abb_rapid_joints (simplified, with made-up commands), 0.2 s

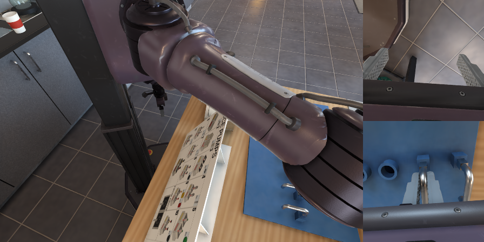R joints 89 61 -123 88 -56 1 -37, 452 -396 854, 0 0 -100, -45 -89 0, 11. L joints -38 4 16 68 -15 -31 -3, 60 330 544, 0 0 -100, 0 100 0, 110. Torso joints 810. Base. Camera 58 -538 1478, 9 62 -78, 98 -19 -3
T_ROB_R: MoveAbsJ [89.0,61.4,-123.0,87.6,-56.0,0.8,-36.6], v10, fine, tool0;
T_ROB_R: g_MoveTo 10.7;
T_ROB_L: MoveAbsJ [-38.2,3.8,15.7,68.2,-14.7,-30.8,-2.6], v10, fine, tool0;
T_ROB_L: g_MoveTo 110.0;
Set_torso [810.3];
Set_base [0.0,0.0,0.0];

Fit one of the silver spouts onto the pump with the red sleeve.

T_ROB_R: MoveAbsJ [89.5,61.6,-122.8,87.9,-56.6,0.9,-36.6], v20, fine, tool0;
T_ROB_R: g_MoveTo 8.1;
Set_base [0.0,0.1,0.0];
